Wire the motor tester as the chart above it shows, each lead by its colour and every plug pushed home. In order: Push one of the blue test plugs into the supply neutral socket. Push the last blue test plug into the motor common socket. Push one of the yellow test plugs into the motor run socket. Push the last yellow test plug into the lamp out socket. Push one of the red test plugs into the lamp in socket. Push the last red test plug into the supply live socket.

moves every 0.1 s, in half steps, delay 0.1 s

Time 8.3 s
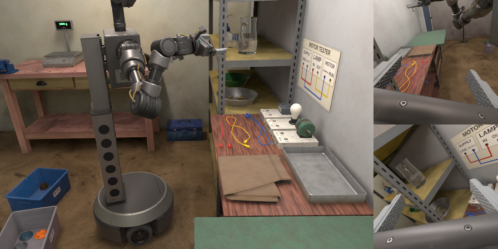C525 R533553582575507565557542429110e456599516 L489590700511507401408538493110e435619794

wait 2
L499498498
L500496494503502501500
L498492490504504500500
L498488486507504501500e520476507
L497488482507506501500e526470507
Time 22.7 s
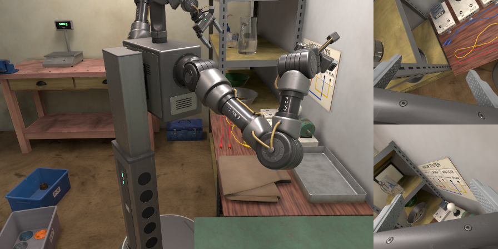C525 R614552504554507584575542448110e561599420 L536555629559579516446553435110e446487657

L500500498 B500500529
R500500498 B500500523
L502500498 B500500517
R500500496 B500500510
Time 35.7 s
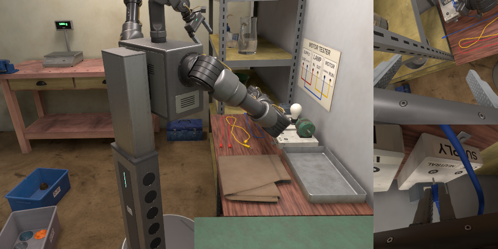C525 R615652624564558550438501579011e587624520 L525555637557579523455553429110e434487654

hold
hold
hold
R498500502
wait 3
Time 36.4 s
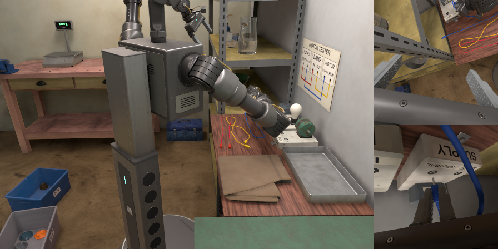C525 R615652625564558550438501578011e587624520 L525555637557579523455553429110e434487654

R498500500
R498504500500500502500
R498508502
R500512500
R500512500
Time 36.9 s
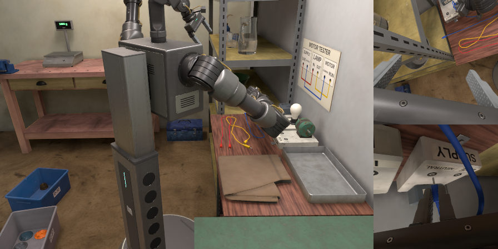C525 R615653625564558550438500578011e587625520 L525555637557579523455553429110e434487654

R500512500
R500512500
R500512500
R498514500
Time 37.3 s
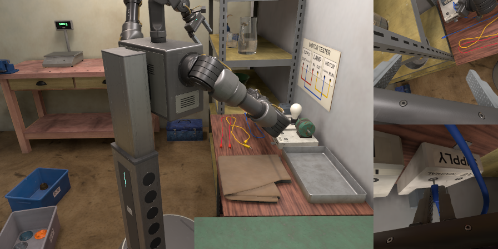C525 R615655625564558550438500579011e587624520 L525555637557579523455553429110e434487654

R498514500
R498516500
R498518500
R500522500
